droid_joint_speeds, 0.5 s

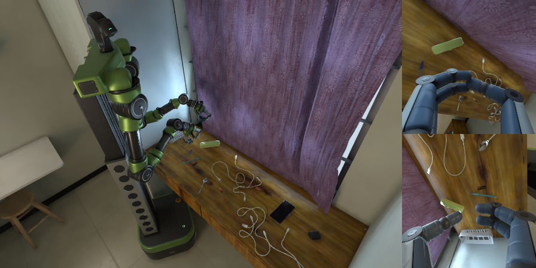R joints -45 -18 127 -24 -61 -144, 370 14 290, 20 15 -97, -95 -22 -23, 21, tips 0 -20 129, 12 19 131, -12 19 131. L joints -3 -12 124 26 -58 143, 502 159 319, 35 -7 -93, 77 -55 33, 0, tips 0 4 127, 12 -5 130, -12 -5 130. Torso joints 800. Base. Camera 212 -1114 1279, 14 76 -64, 96 -26 -9

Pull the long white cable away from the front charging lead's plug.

[-0.01, 0.00, 0.00, -0.01, -0.01, 0.01, 0.83, 0.000, 0.000, 0.000, 0.000, 0.000, 0.000, 0.000, 0.000, 0.000, 0.00, -0.01, 0.01, 0.00, 0.00, 0.00, 1.00, 0.000, 0.000, 0.000, 0.000, 0.002, 0.000, 0.000, 0.002, 0.000, 0.000, 0.103, -0.136, -0.119]
